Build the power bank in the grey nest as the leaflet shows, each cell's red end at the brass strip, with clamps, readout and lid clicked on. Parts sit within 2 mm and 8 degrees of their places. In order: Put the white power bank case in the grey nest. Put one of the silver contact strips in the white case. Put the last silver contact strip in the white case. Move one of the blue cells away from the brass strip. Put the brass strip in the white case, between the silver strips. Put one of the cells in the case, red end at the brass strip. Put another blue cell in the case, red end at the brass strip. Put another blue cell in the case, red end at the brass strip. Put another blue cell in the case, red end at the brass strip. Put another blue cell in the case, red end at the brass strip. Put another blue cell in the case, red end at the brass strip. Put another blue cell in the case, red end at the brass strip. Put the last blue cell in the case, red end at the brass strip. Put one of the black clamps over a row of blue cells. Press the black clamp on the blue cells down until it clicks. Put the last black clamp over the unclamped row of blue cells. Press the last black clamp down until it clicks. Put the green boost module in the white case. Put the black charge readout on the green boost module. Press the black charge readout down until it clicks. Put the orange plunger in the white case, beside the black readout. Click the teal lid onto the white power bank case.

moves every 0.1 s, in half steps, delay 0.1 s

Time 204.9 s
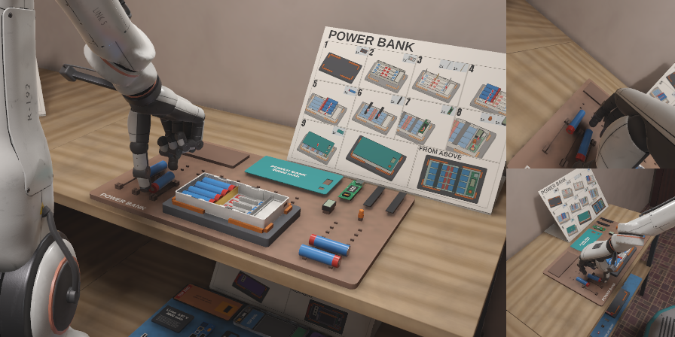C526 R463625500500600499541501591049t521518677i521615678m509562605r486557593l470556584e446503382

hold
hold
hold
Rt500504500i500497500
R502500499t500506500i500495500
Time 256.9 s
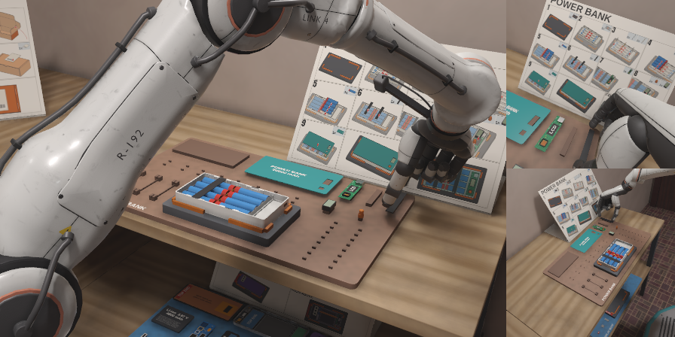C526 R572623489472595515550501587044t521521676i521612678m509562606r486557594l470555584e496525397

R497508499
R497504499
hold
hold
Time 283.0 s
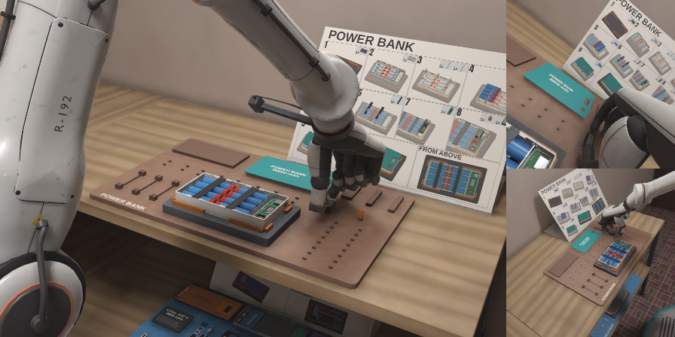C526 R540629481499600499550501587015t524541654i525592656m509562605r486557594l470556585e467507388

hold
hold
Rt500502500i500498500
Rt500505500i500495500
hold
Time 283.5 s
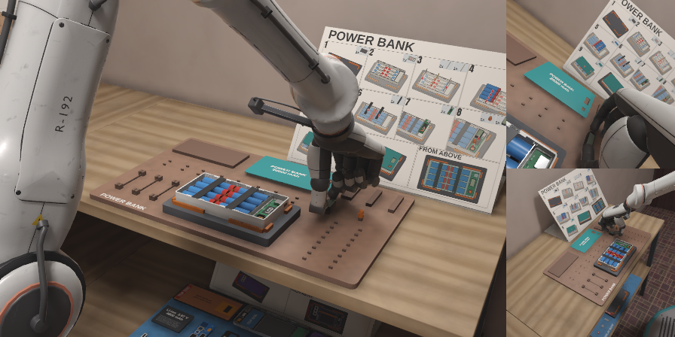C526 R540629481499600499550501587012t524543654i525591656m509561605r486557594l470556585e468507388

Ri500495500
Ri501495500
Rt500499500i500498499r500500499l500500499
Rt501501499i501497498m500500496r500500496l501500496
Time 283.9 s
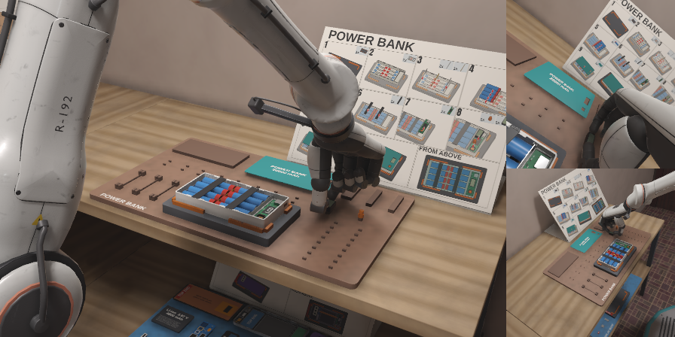C526 R540629481499600499550501587009t524544655i525587657m509561605r486557594l470556584e467507388

Ri500498498
Rt500505499i500496499m500500495r500500496l501501496
Rm500500495r500500496l501501496
Rr500500496
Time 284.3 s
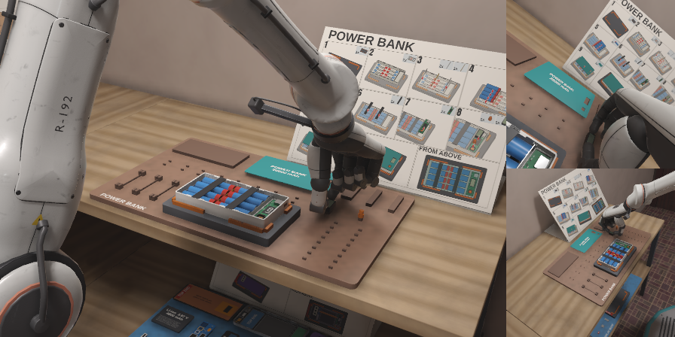C526 R540629481499600499550501587009t524544655i525587657m509562599r486557588l470557579e467507388

Rt500504498i501496498m500500496r500501496l500501497
Rm500500496r500501496l500501497
R499498498
R497486497m500501497r499502498l500501498
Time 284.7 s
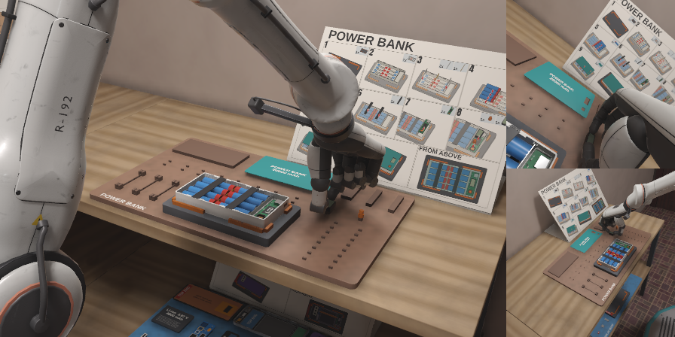C526 R540629481499600499550501587009t524544655i525587657m509562594r486558583l470558575e467507388

R489474493
R466460482
R443456472m500501499r500501499
R426462465500498500500
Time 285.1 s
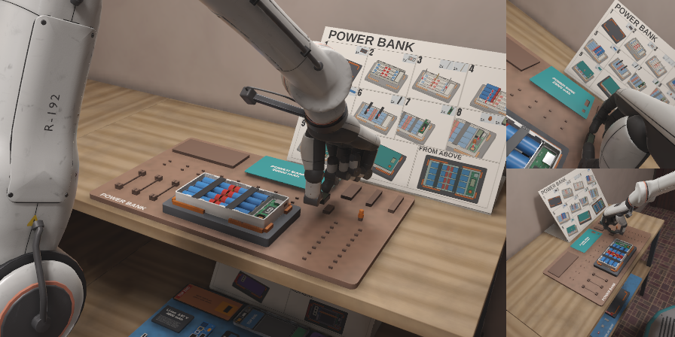C526 R533622478500600500550500586009t524544655i525587657m509563592r486559582l469559574e460504382

R418478461
R419492459
R427498462
R448502474
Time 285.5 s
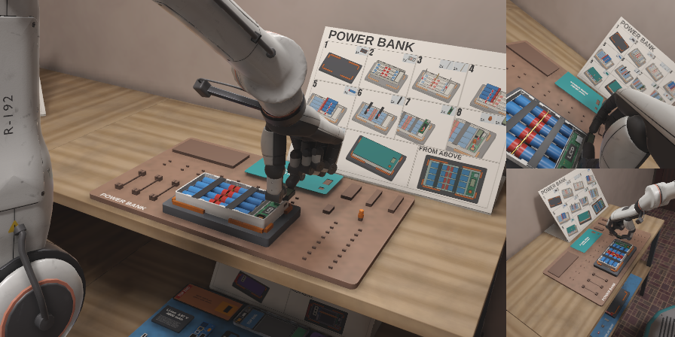C526 R516619469500600500550500587010t524544655i525587657m509563591r486560582l469559574e448502369

R472502487
R488502496
hold
R499500498
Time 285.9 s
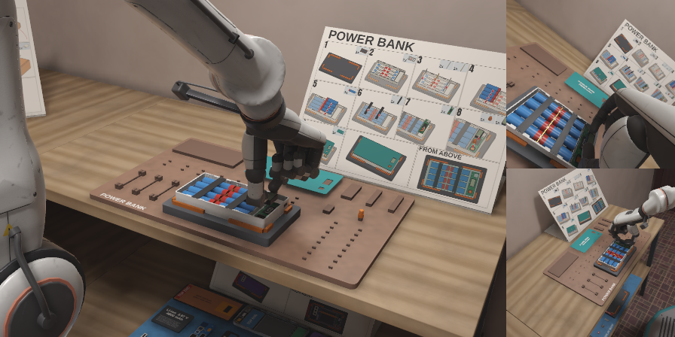C526 R512619468500600500550501587010t524544655i525587657m509563591r486560582l469559574e446501367

hold
R500500500
R500506500
R502514499500502500500
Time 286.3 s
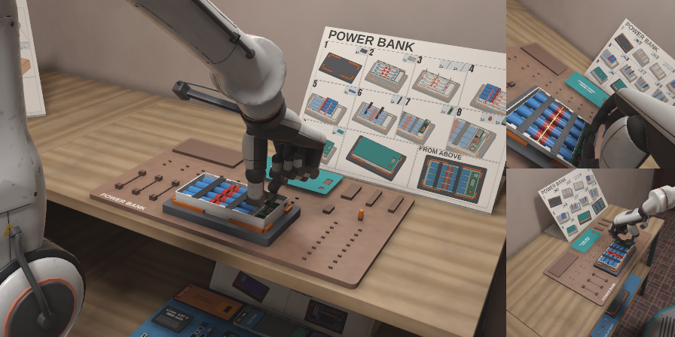C526 R512620468499600499549501587010t524544655i525587657m509563591r486560582l469559574e446501367

R502516499
R500514500
R499510498499500498500
R499506498t501503499i500497499
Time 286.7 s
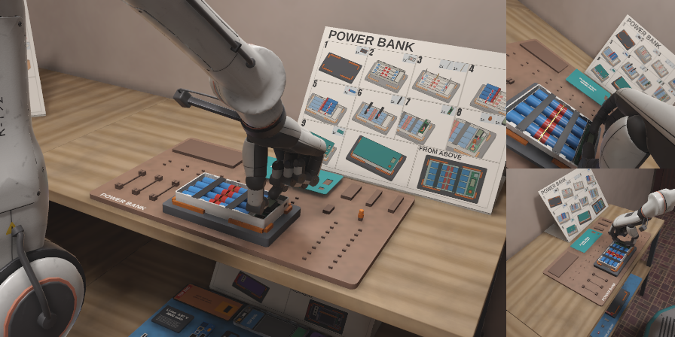C526 R513623468500600499550501586010t524544654i525587657m509563591r486560582l469559574e448502369

Rt500501500i500499500
Rt500499500i500501500
Rt500498500
Rt500497500i500502500
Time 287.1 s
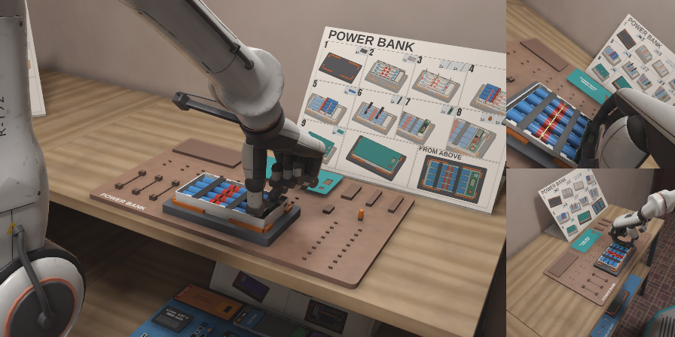C526 R513623468500600499550501586011t524544655i525588657m509563591r486560582l469559574e448502369

Rt500498500i500503500m500499504r500499503l500499502
Rm500499508r500497505l501497504
Rm500499510r500498509l501497505
Rm500500508l501497504
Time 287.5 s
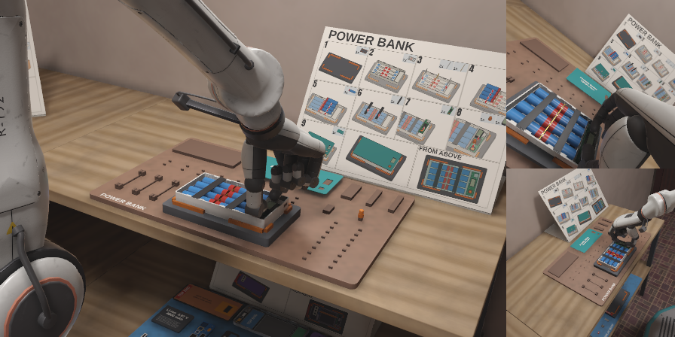C526 R513623468500600499550501586014t524542655i525591657m509562599r486557587l470556578e448502369

Rm500500505r500501505l501499504
Rm500500503r500500503
Rm500500502l500500502
Rl500500502
Rr500500501
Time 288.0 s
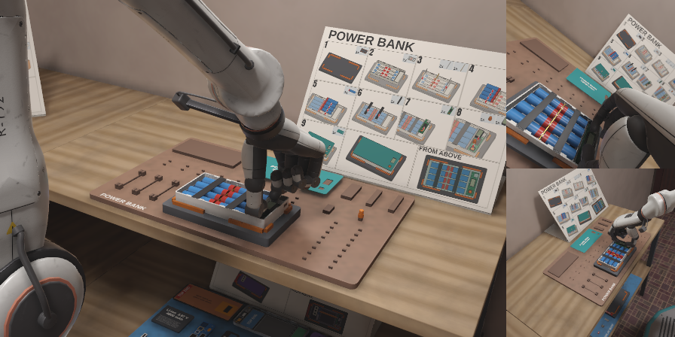C526 R513623468500600499550501586014t524542655i525591657m509562605r486557593l470554583e448502369

R500496500l500501502
R499492498501500504500t500503500i500497499
R501494497506500511500t500505500i500494500
R503496497509500518500
R503498497512500521500t500503500i500495500
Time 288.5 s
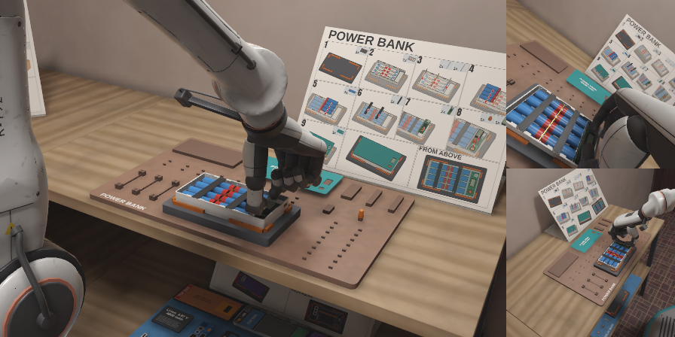C526 R512622468495600502550501586008t524545655i525587657m509562605r486557594l469555585e448502370

R502498499512498521500t500502500
R502500499510498516500t500502500
R502498499505500509500t500499500
R499500498t500501499i501497499m500500498r500500498l501500498
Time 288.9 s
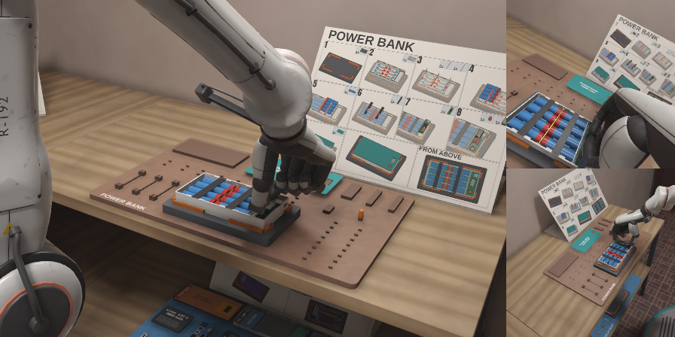C526 R512622468482598509549501587004t524548655i525584657m509562605r486557594l469555585e451502371

R499504498t500499500i500499500m500500501r499500500l501500500
R499508498t500503499i500498499m500500499r500500499l500500499
R500512500t500502500i500501500m500500502r500500501l500500501
R500514500i500501500m500500501
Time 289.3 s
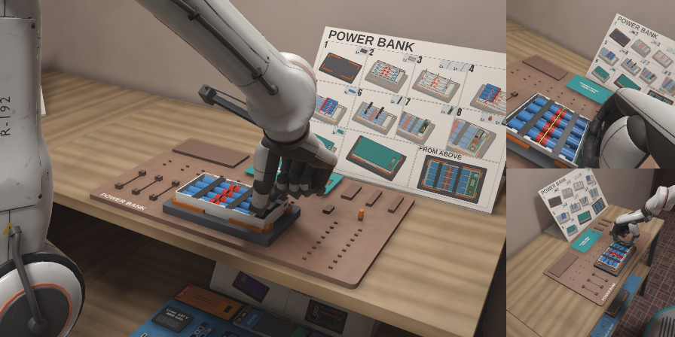C526 R512623468481598509550501587002t525549654i526583656m509562604r486557593l470555584e452502372

R499516498t500500501
R499520498t499500502i499502502
R497520499i499501501
R497522497t500501501i500498501m500500496r500501496l500501497
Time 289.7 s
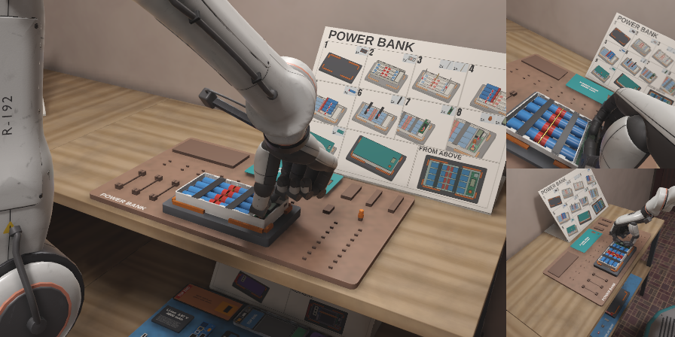C526 R512624468481598510550501587001t525550653i526583655m509561605r486557594l470555585e452502373

Ri500498500m500499495r500500496l501501496
Rr500500496
Rm500500495r500500496l501501496
hold
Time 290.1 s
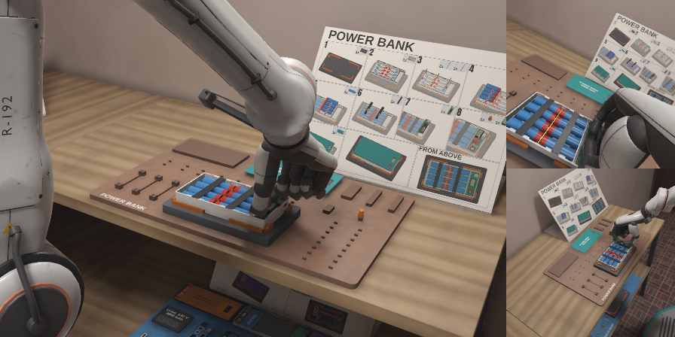C526 R513624468481598510550501587000t525551652i526581654m509561600r486557589l470556581e452502373

Rm500500496r500501496l500501497
Rt499500502m500500496r500501496l500501497
hold
R497518499m500501497r499501497l500501497
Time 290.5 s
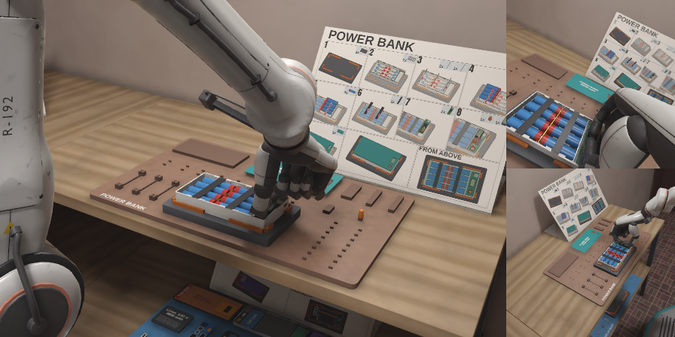C526 R513624468481598510550501587000t526553651i526579653m509561595r486558584l470558576e452502373

Rm500502498r499502498l500500499
Rt499498503i499502503m500501499r499501499
Ri499503503m500500502r500500501l501499502
Ri499504503m500500503r500499503l501499503
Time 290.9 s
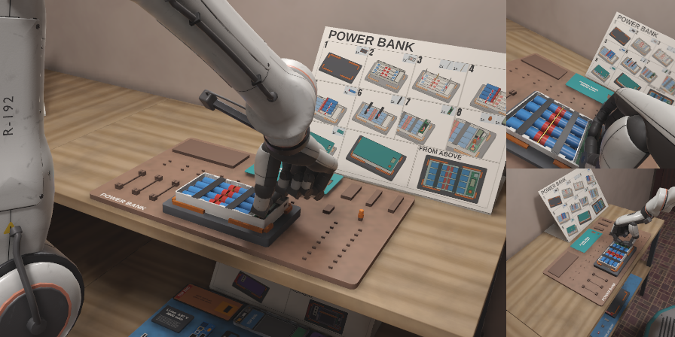C526 R513624468481598510550501587000t525554651i527578653m509563592r485559582l469558575e452502373

Rt499497503m500500504r500499504l501499503
Rm500500504r500499504l501499503
R497510497m500499504r500500503l500499503
R497500497t499496504m499500504r500500503
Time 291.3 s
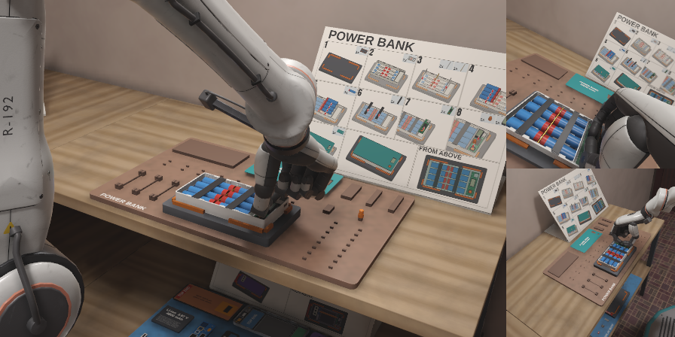C526 R513624468481598510550501587000t525554651i526579653m509562597r486558587l470557579e452502373

R502488499i499504503m499500504l500500502
R511474500499500498500r500499502l501500502
R533474503499500496500m500500502
R559484504495500493500t500499500i500501500m500500503r500500503l500500503
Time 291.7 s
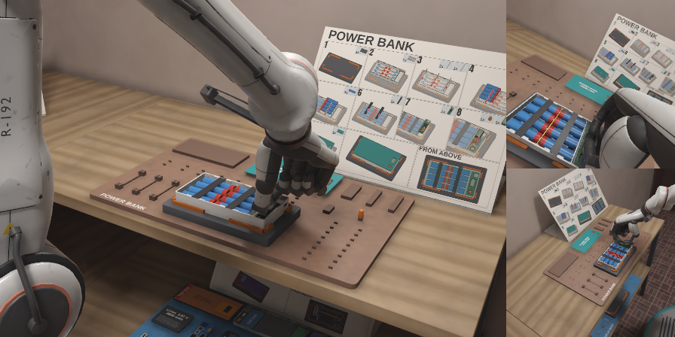C526 R514621468482598509550501587001t525550654i526583656m509562601r486557590l470556582e452502372

R575496507495500491500m500500503r500500503
R551498505m500500503r500500503
Rl501499501
R499498498
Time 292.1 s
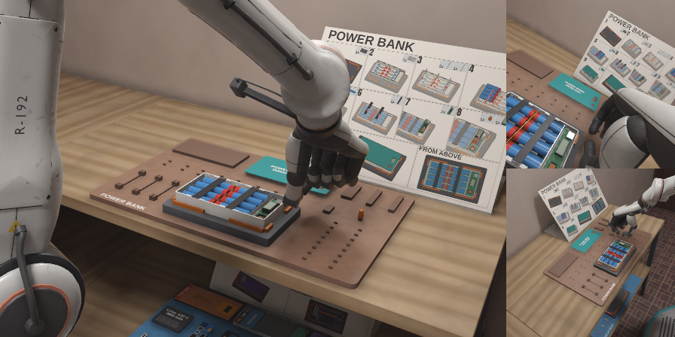C526 R526620469486599506550502587002t525550654i526584656m509561605r486557593l469556584e457503376

R504498499500500500500
R560498506495500493500
R626500514491500482500
R634508514491500482500
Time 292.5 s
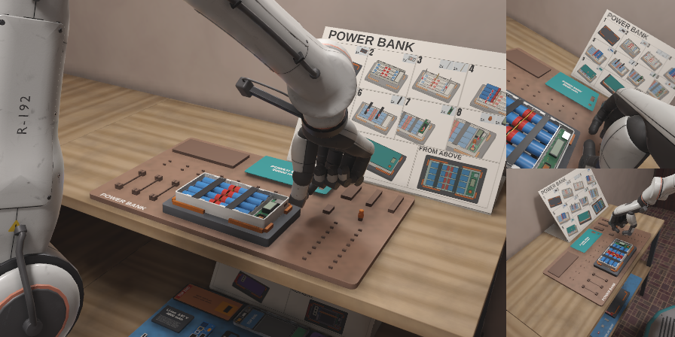C526 R535619470490599504549501587002t525550654i526584656m509561605r486557594l470555585e463505381

R603514508495500485500
R559516504496500489500
R530516502
R511510500
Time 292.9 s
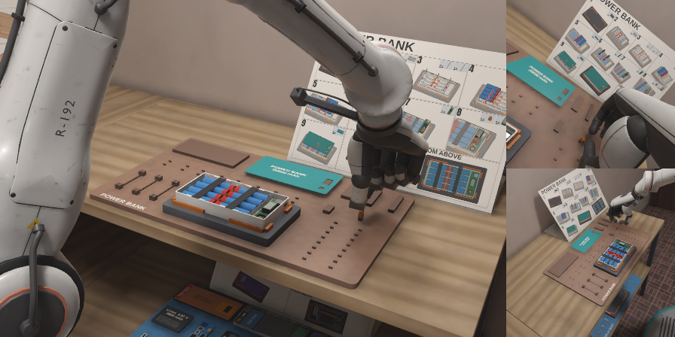C526 R555623472498600499549502587002t525550654i526584656m509561605r486557594l470555585e473509387

R502502499
hold
hold
R494502502
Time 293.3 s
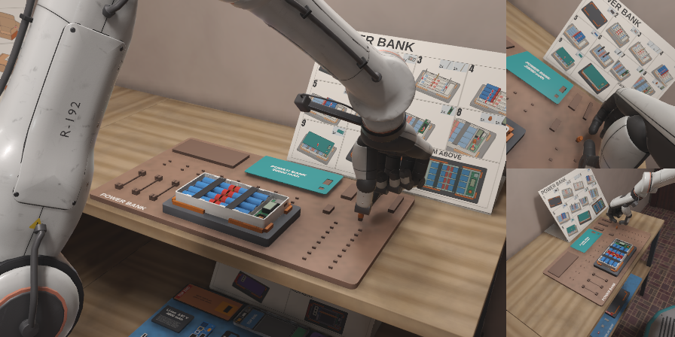C526 R556624472499600499549501587002t525550654i526584656m509561605r486557594l470555585e473509387

R489506506
R487510507
R491514503
R496514499
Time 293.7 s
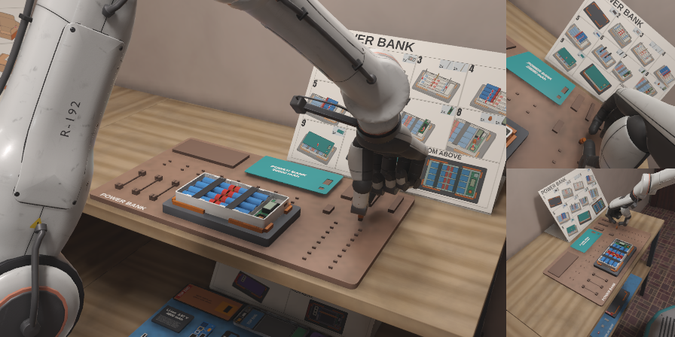C526 R554626473499600499549501587002t525550654i526584656m509561605r486557594l470555585e473509387

R497512499
hold
hold
hold
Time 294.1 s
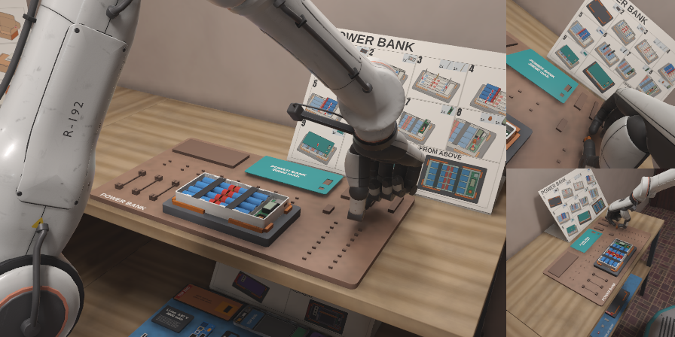C526 R554628473499600499549501587002t525550654i526584656m509561605r486557594l470555585e473509388

Rt500505500i500496500
hold
Ri500496500
Rt500503500i501495500
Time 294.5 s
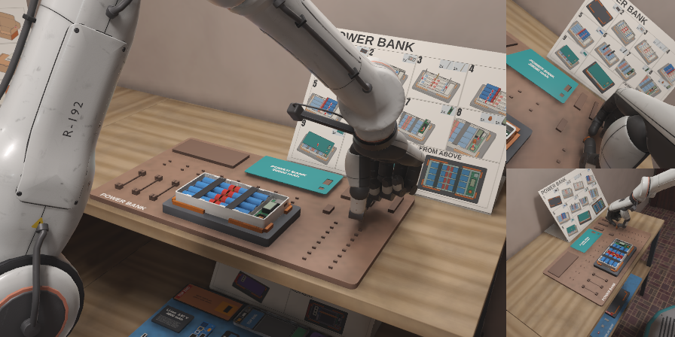C526 R554628473499600499549501587000t525554654i526581656m509561605r486557594l470555585e473509388

Rt500503500
Rt500503500i501495500
Rt500499500i499500500
Rt500501499i500498499m500500499r500500499l500501499
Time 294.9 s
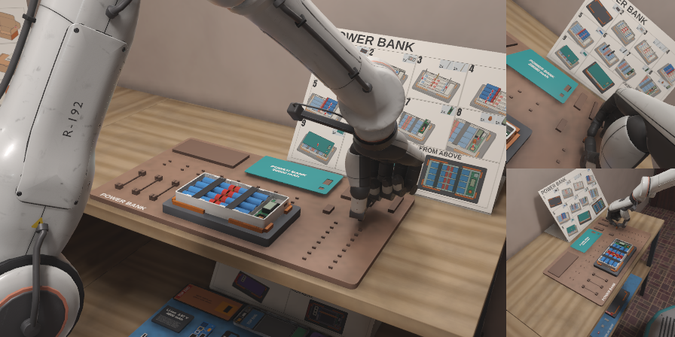C526 R554628473499600500549501587000t525555655i526578657m509561605r486557594l470555585e473509388

Rt500503498i500497498m500500495r500500496l501500496
Rt500504498i501496498l501501496
Rm500500495r500500496l501501496
Rt500503499i500497499m500500495r500500496l501501496
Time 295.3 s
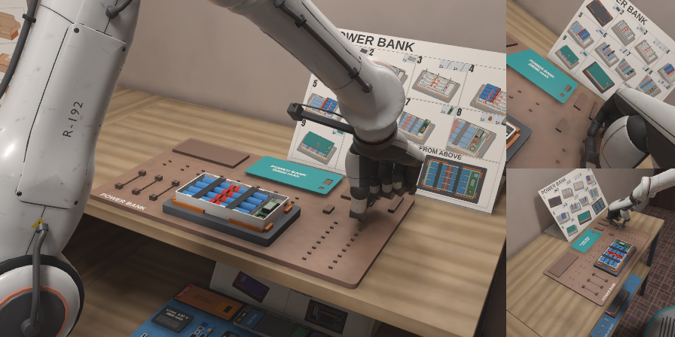C526 R554628473499600499549501587000t524555655i526577657m509562600r486557590l470556581e473509388

Rt500502499i500498499r500500496l500501497
Rm500501497r500501497
Rm500501499r500502499
hold
R497494499
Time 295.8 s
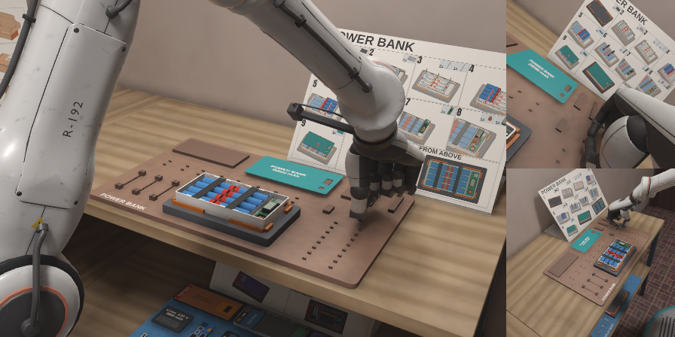C526 R554628473499600499549501587000t524555655i526577657m509563596r486558586l470557578e473509388

R495484498
R481470494502500499500
R462458488503500503500
R442458480505500507500
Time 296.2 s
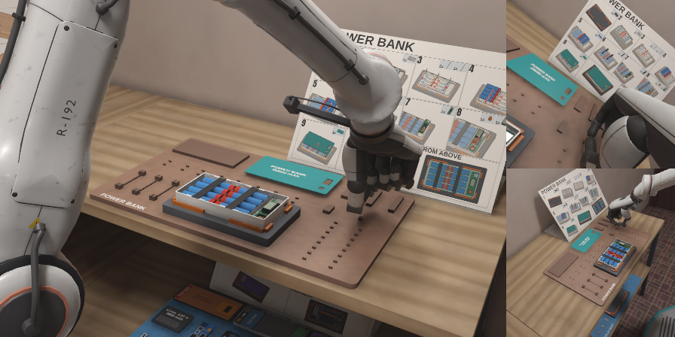C526 R550622472498600501549500587000t524555655i526577657m509563596r486559586l470557578e469507384

R425466476503500508500
R411478472503500509500
R410490473504500511500t501503499i501497499
R409498471504500511500m500500499r499500499l500500499
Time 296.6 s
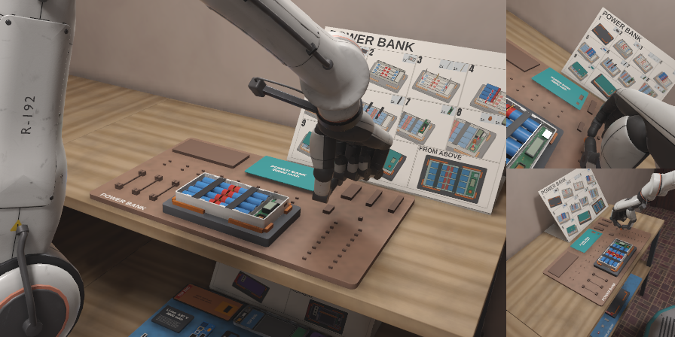C526 R532617467493600505550500587000t524555655i526577657m509563596r486559586l470557578e456503375

R409500471504498511500t501504498m500500498r499501498l500501498
R417502475504498511500i500496498m500500497r499501497
R431504478501500510500r500501497l501501498
R450506484501500508500
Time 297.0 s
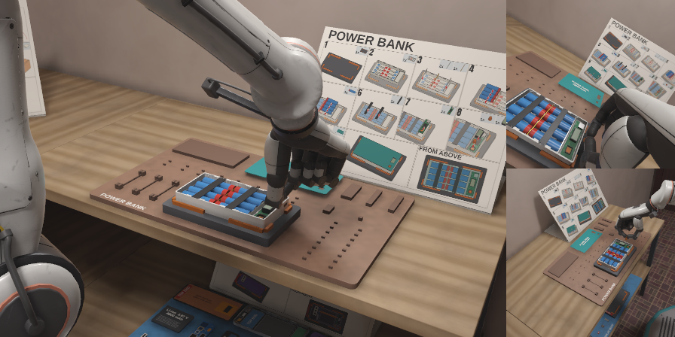C526 R514618462487599508550500587000t525555655i526577657m509563593r486559583l469558575e445501366

R471508491m500501499
R488508496499498504500
Rt500503499i501497499
R499500498m500499502r500500501l500499501
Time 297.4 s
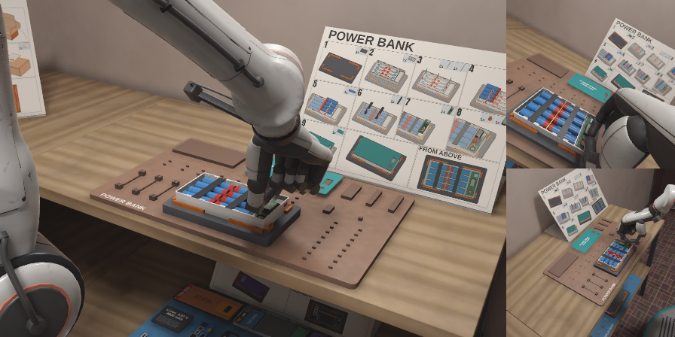C526 R510619460484598508550501587000t525555655i526577657m509564592r486559582l470559575e444501365

Rm500499503r500500502l500499502
Rm500499503r500499503
R500504500501500504500m500500502l501499502
R502512499505500507500
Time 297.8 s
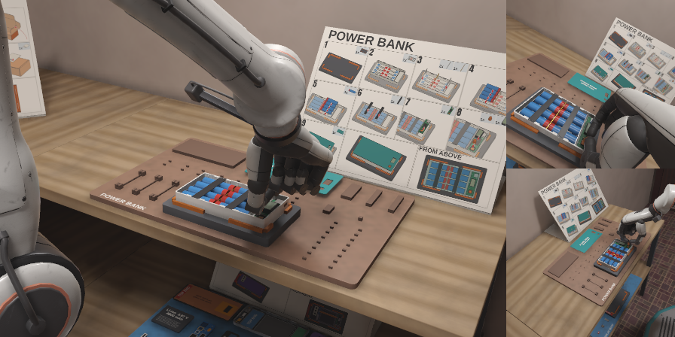C526 R510619460483598508549501587000t525556655i527577657m509562595r486559585l469557577e444501365

R504514499505500509500
R501514497504500505500
R499508498
R501504497
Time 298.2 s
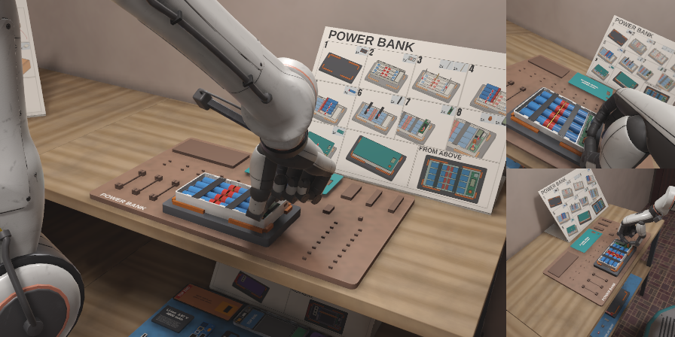C526 R510622460479597511549501587000t525556655i527577657m509563596r486558586l470557577e447501367

R501502497496500495500
R498500501490500484500
R492498503487500477500
R491498503487500475500
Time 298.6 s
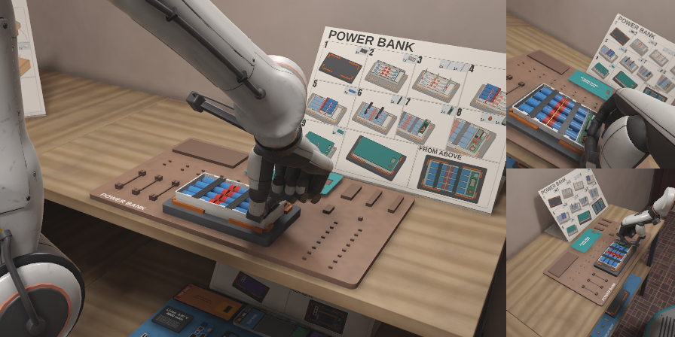C526 R510622460488599505549501587000t525556655i527577657m509563596r486558586l470557577e445501365

R493498505491500480500t500501499i500499499
Rt500499500i500499500
Ri500501500
Rt500498500i500502500
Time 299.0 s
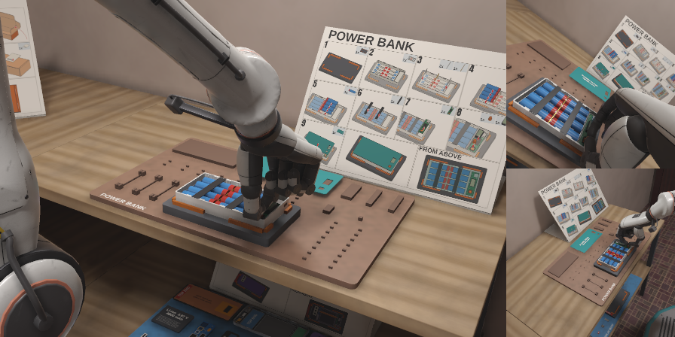C526 R510622460497600501549501587000t524555655i527577657m509563596r486558586l470557577e443501363

Rt500496500i499505500m500500502r500500502l500500502
Rt500495500i499506500m500499505r500500503
Rm500499507r500501504l500500502
Rm500499505r500500503l500500502
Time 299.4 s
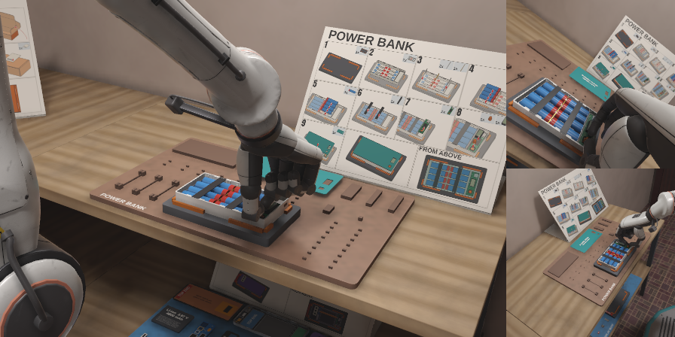C526 R510622460497600501549501587001t524550655i526583657m509562601r486559588l469557580e443501363

Rm499500503r500500503l500500502
Ri500500499m499501503r500500503l500500502
Rr500499502l500500502
Rr500499502l501500502
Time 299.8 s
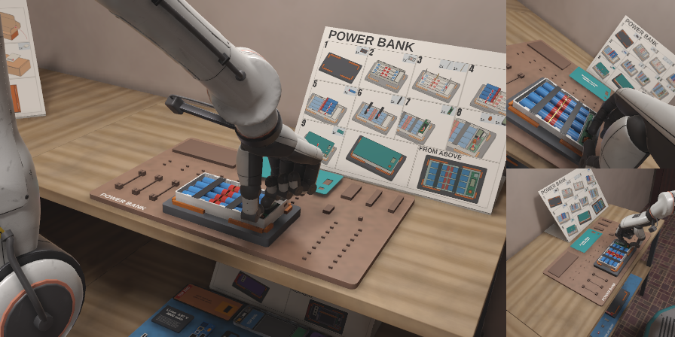C526 R510622460497600501549501587002t524549655i526584657m509562605r486558593l469557583e443501363

Rm500500501
Rl501499501
Rl500499501
Rl500499501
hold
hold
R500500500
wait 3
R499490498499500498500
R499480498
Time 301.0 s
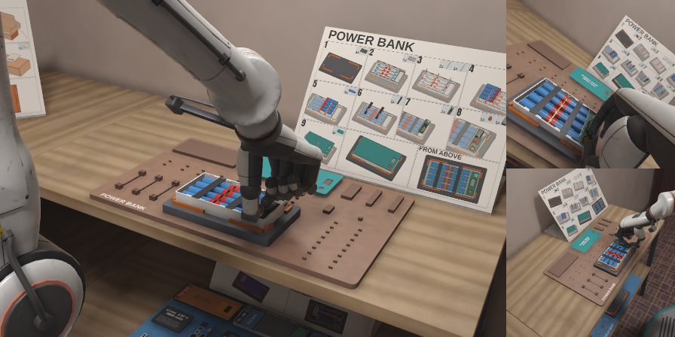C526 R510622461497600501549501587002t524549655i526584657m509562605r486557593l469555584e443501363

R500470500499500498500
R500466500499500496500
R500470500
R500478500
